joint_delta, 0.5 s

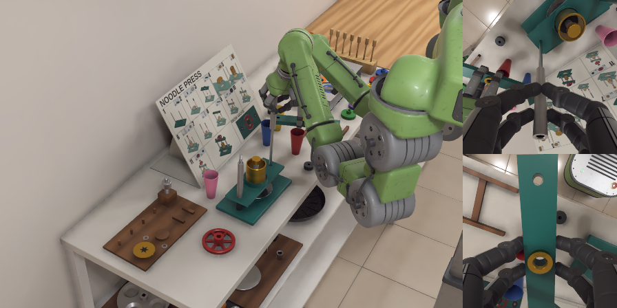R joints 15 -10 59 64 61 -149 -67, 484 -305 150, 0 0 -100, -40 92 0, 30, tips 18 -23 146, 18 23 146, -18 23 146, -18 -23 146. L joints -38 5 61 63 132 134 37, 506 -141 293, 29 -27 -92, 67 74 0, 0, tips 18 8 145, 18 -6 144, -18 -13 146, -18 15 146. Torso joints 778. Base. Camera -119 1117 1216, 41 -67 -62, -85 -53 1

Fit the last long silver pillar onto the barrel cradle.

R500499502499501499501485t500520492i500471487m500471487r500529487 L500487461525531453530500t500499499i500502499m500508497r500492497 B500500500
